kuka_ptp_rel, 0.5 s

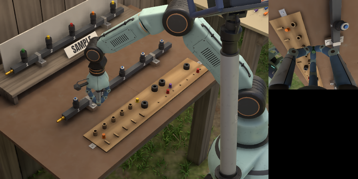R joints -26 32 89 -5 52 72, 477 235 902, -1 0 -100, 72 -69 0, 7, tips 0 -11 146, 11 6 146, -10 5 146. Torso joints 236. Base. Camera -495 1148 2109, 49 -57 -65, -75 -66 2

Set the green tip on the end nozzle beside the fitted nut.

PTP_REL {A1 -0.52, A2 9.46, A3 -24.22, A4 0.46, A5 14.68, A6 -20.06}
GRIP(0.0)
